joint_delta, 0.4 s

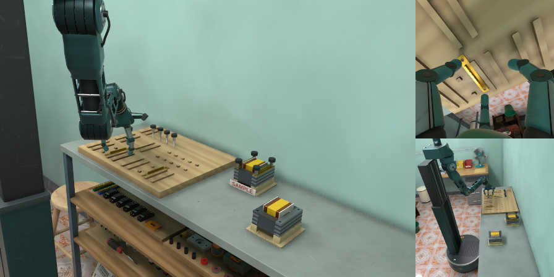R joints -55 15 88 -15 -65 -157, 362 353 59, 0 0 -100, -83 -56 0, 98, tips 0 -57 153, 50 29 153, -50 29 153. Torso joints 803. Base. Camera -315 -943 665, 61 71 -36, 77 -64 5

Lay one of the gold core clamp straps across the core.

R500498468495534511501t500500500i500500500m499500500
